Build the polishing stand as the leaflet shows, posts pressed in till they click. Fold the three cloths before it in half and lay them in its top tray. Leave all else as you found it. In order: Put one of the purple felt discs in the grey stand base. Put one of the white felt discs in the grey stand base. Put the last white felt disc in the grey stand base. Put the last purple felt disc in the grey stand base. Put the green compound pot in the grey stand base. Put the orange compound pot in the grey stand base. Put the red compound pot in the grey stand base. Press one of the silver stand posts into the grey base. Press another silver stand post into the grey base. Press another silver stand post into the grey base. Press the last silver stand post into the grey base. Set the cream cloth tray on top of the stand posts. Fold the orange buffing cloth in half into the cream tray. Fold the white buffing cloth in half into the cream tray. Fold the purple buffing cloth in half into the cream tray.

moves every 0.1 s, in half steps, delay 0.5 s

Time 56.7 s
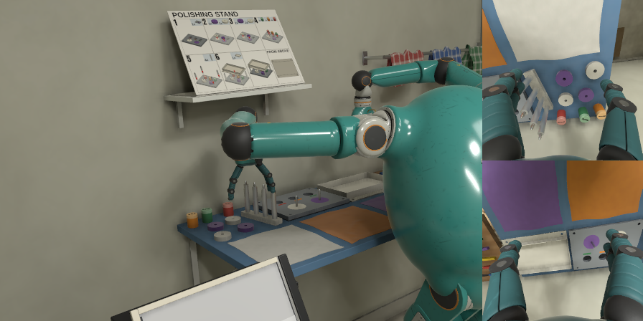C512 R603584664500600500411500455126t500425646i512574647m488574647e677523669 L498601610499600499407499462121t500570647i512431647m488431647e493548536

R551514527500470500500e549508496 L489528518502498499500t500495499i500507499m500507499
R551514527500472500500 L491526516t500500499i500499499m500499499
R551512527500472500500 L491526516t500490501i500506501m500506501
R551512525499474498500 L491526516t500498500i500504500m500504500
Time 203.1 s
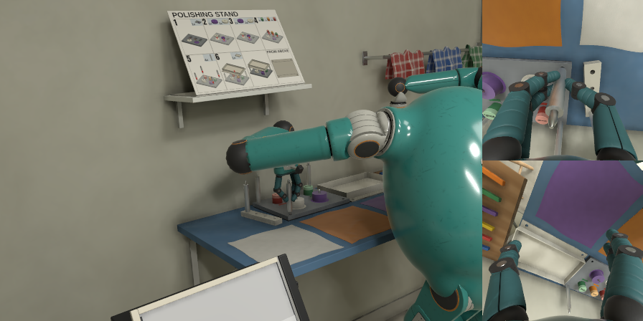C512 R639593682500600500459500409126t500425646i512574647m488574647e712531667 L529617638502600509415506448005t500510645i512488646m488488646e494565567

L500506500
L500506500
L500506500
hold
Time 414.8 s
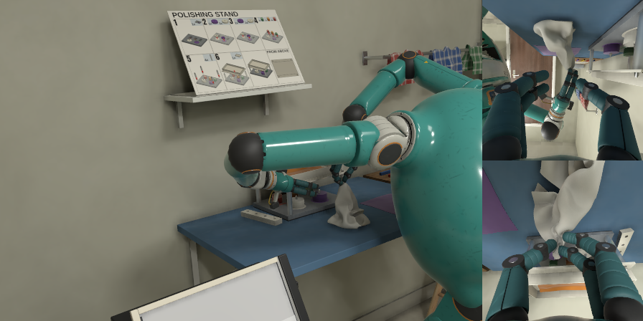C512 R575603637483595528413500450003t500483644i512508643m488497645e640514656 L542601605579537549448500585041t500530646i512471647m488471646e498551508

R505452490513500506500
R504452492511500507500
R502450493511500507500
R500452494511500507500
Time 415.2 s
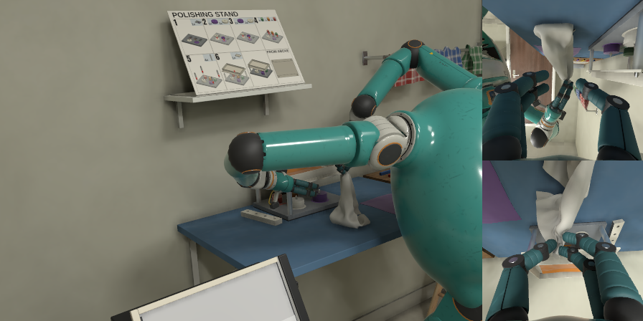C512 R576593633477590537414499448003t500483644i512508643m488497645e641505651 L542600605579537549448500585041t500530646i512471647m488471646e498551508

R500452494513500506500e511468475
R501450496513500508500e512472479
R502452495513500508500e510486492
R501452496511500507500e510492499
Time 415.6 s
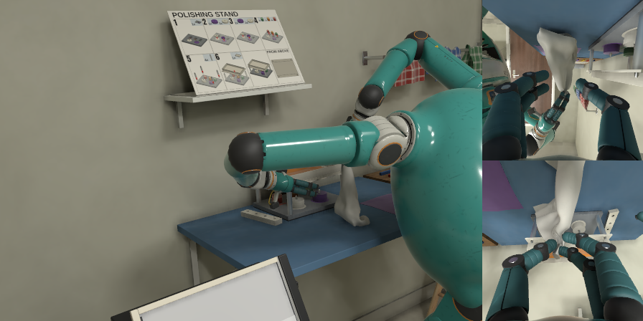C512 R577582631472585545415500448003t500483644i512508643m488497645e644498647 L542601605579537549448500585041t500530646i512471647m488471646e498551508

R501454496511500507500e508494497
R501456496511500507500e504498501
R501466496508500506500e501502502
R499474498506500504500
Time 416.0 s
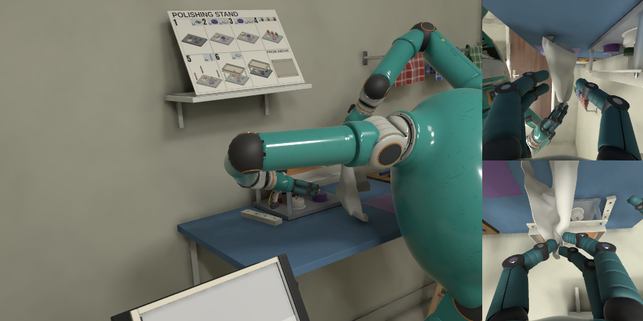C512 R577572630468579552415500448002t500483644i512508643m488497645e646492643 L542601605579537549448500585041t500530646i512471647m488471646e498551508

R499484498505500502500
R499490498
hold
hold
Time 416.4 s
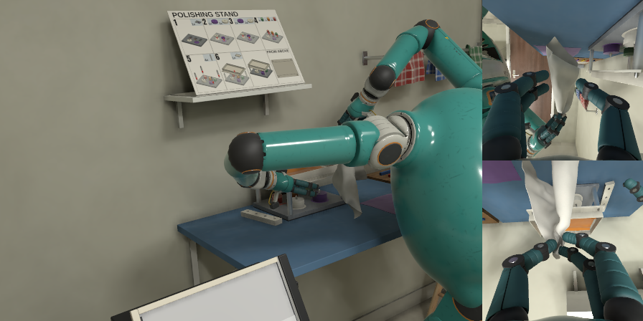C512 R578560629463572559415500447002t500483643i512508643m488497645e648491643 L542600605579537549448500585041t500530646i512471647m488471646e498550508

hold
R500500500
hold
hold
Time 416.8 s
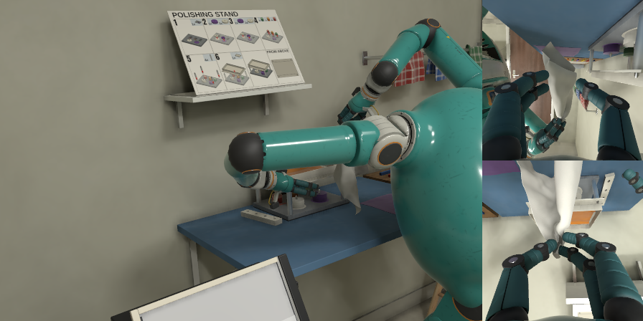C512 R577557629462570561415500447002t500483643i512508643m488497645e648490642 L542601605579537549448500585041t500530646i512471647m488471646e498551508

hold
hold
hold
hold
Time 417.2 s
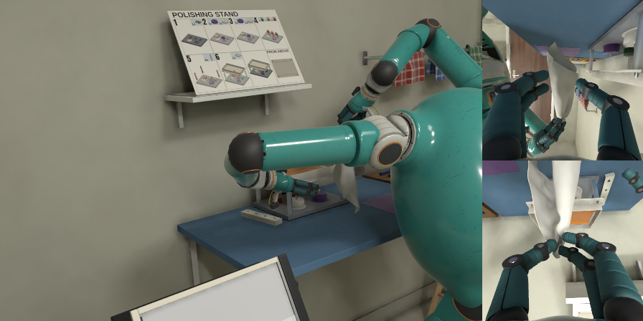C512 R577557629462570561415500447002t500483643i512508643m488497645e648490642 L542601605579537549448500585041t500530646i512471647m488471646e498551508

hold
hold
hold
hold
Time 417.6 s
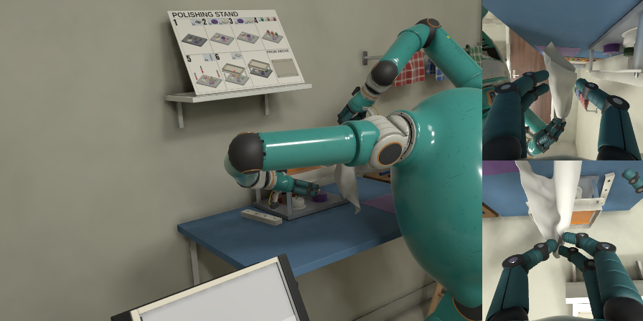C512 R577557629462570561415500447002t500483643i512508643m488497645e648490642 L542601605579537549448500585041t500530646i512471647m488471646e498551508

hold
hold
hold
hold
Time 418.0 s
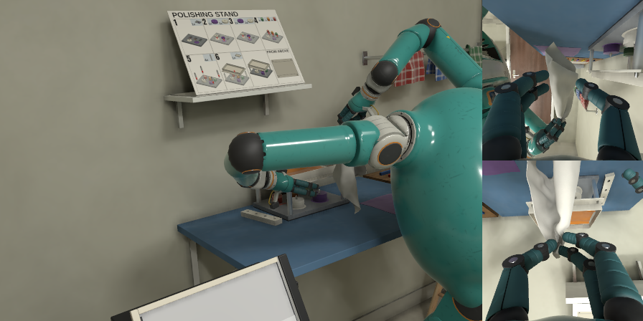C512 R577557629462570561415500447002t500483643i512508643m488497645e648490642 L542601605579537549448500585041t500530646i512471647m488471646e498551508

hold
hold
hold
hold
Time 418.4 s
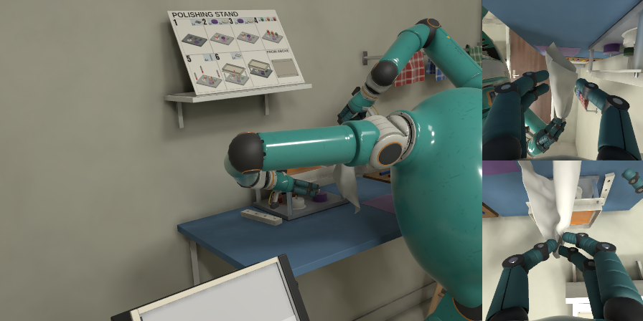C512 R577557629462570561415500447002t500483643i512508643m488497645e648490642 L542601605579537549448500585041t500530646i512471647m488471646e498551508

hold
hold
hold
hold
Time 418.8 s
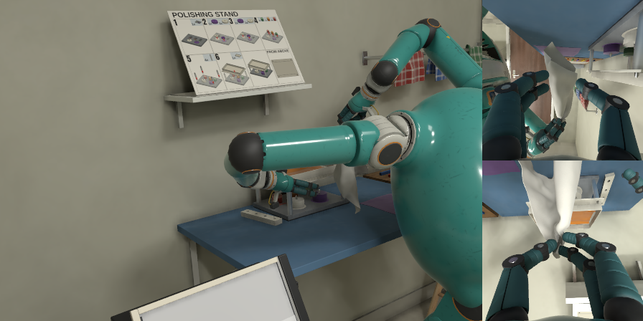C512 R577557629462570561415500447002t500483643i512508643m488497645e648490642 L542601605579537549448500585041t500530646i512471647m488471646e498551508

hold
hold
hold
hold
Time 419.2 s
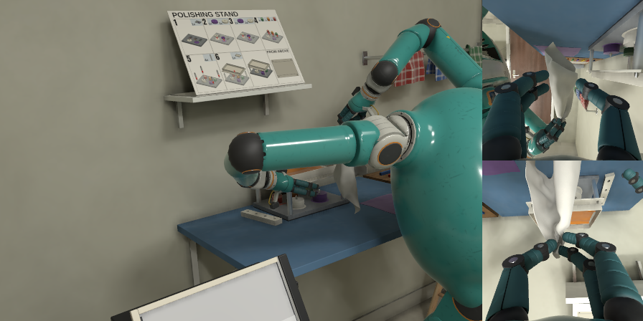C512 R577557629462570561415500447002t500483643i512508643m488497645e648490642 L542601605579537549448500585041t500530646i512471647m488471646e498551508

hold
R502500499500498500500 L494500496499500503500
R504500501500494500500 L489498491498500505500
R508498499499488498500 L481496487496500508500
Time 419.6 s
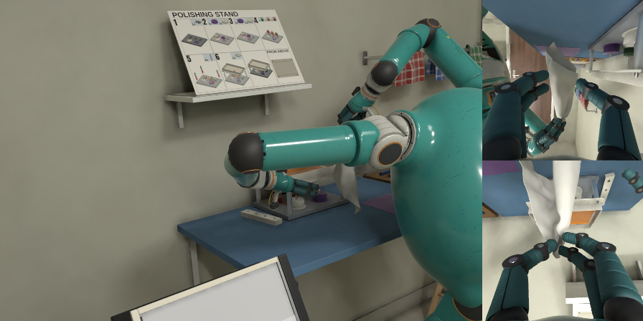C512 R577557629462570561415500447002t500483643i512508643m488497645e648490642 L542601605579537549448500585041t500530646i512471647m488471646e498551508

R510498499499482498500 L475496483495500510500
R513498500497478499500 L470496479492500513500
R513498500497476497500 L464496476490500514500
R515498499497476497500 L462494475490500514500
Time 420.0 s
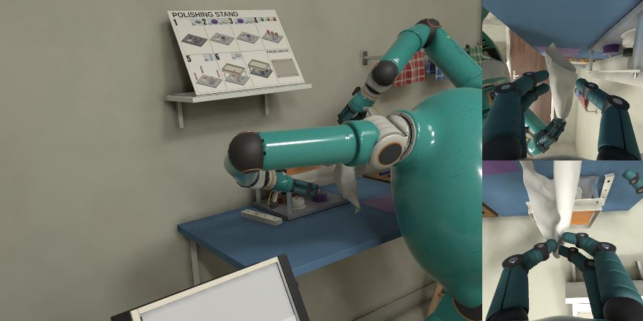C512 R578557629462570560416500447002t500483643i512508643m488497645e649490642 L541601604579538549448500585041t500530646i512471647m488471646e498550508

R515500499497476497500 L459494474491502516500m500501500
R514498497497476499500 L459494474489502517500
R512498498499474498500 L462496475489500517500
R513500500499474496500 L464496474491500516500
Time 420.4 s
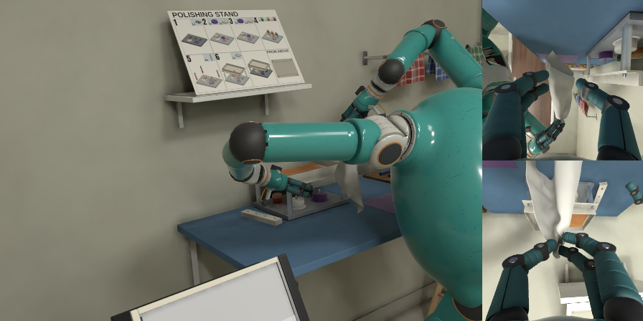C512 R580557628455571554424500435002t500483643i512508643m488497645e655491646 L536600600575547547447500585041t500530646i512471647m488471646e499544505

R513500500497476497500 L464496474491500516500
R513498500497476497500 L461496473491500516500
R513500500497476497500e547514514 L462498475491500516500
R511500501497476499500 L464500474489500517500
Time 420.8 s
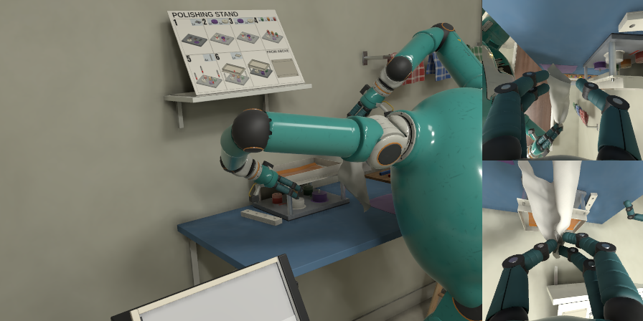C512 R583557628447573544437500423002t500483643i512508643m488497645e664494652 L527599594569559542448500585041t500530646i512471647m488472646e501537503

R511500501499478498500 L466500476487500519500
R511500501499480498500 L468500475486500522500
R508500499499480498500 L469502477486502522500
R508502499499480496500 L471504476486502522500
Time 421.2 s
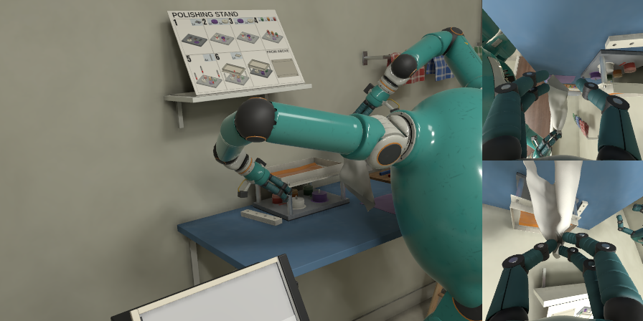C512 R585556627442575532452500412002t500483643i512508643m488497645e673498656 L518598589561569538447500585041t500530646i512471647m488472646e503531501

R509502501499482496500 L469504477486500522500
R509500501499482498500 L471504476486500522500
R506500500499482498500 L471506476486500522500
R506502500499482498500 L471506476486500522500
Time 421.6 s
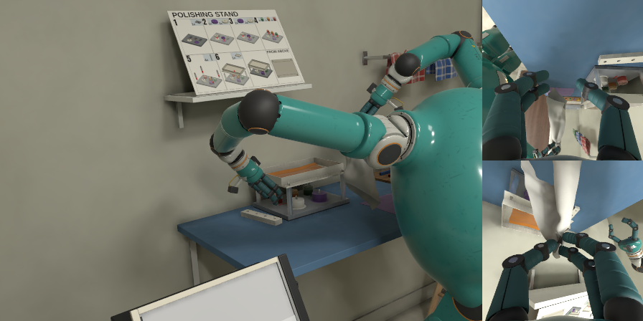C512 R587556627438576522467500406002t500483643i512508643m488497645e682501658 L511599583550580531447500585041t500530646i512471647m488472646e505527499

R507502502499482498500 L471506476486500522500
R509502501499480496500 L471506476486500522500
R509500501499480496500 L471506476486500522500
R506502500501482497500 L471506476488500521500
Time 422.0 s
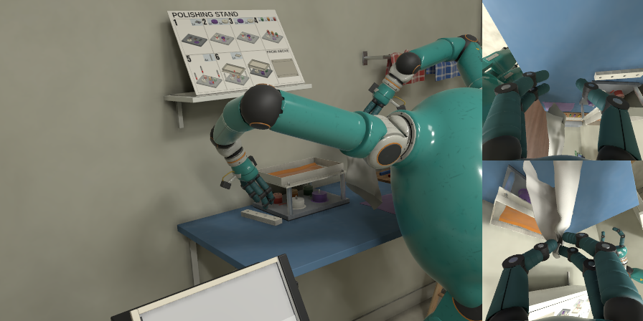C512 R589557627437577513481500402002t500483643i512508643m488497645e687504660 L504600578537590523448500585041t500530646i512471647m488472646e507524499

R506502500499484498500 L473506477488500521500
R506502500499486498500e513506500 L476504481489500518500
R504500501499488498500 L482504485492500513500
R503500501499492498500 L488502489494500508500
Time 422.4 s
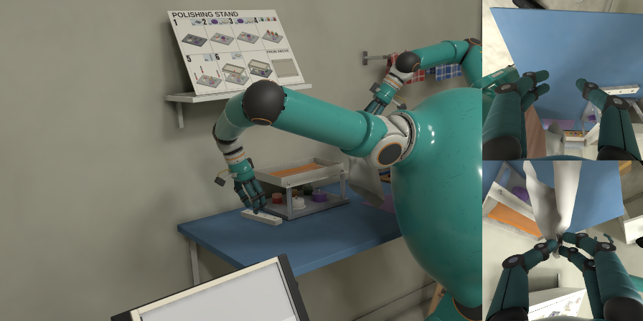C512 R591557627438578503495500400002t500483643i512508643m488497645e692508661 L497601572522597513448500585041t500530646i512471647m488472646e508522498

R502500499500494500500 L494502494496500506500
L497502497
hold
hold
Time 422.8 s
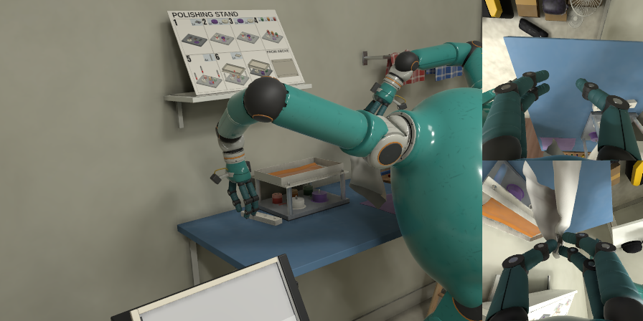C512 R592558627439579496506500400002t500483643i512508643m488497645e695510661 L491602568508600505448499585041t500530646i512471647m488472646e509520498

hold
hold
hold
R496506499
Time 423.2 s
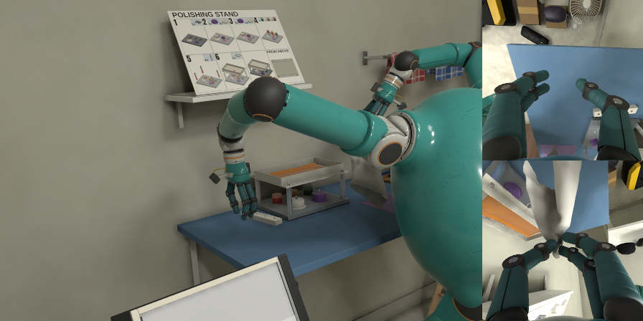C512 R593558627439579494510500401002t500483643i512508643m488497645e695511661 L490603566504600503448500585041t500530646i512471647m488472646e509520498

R493512498
R487520494
R482526491
R475532489
R471536489
R468538488499500498500e449502507
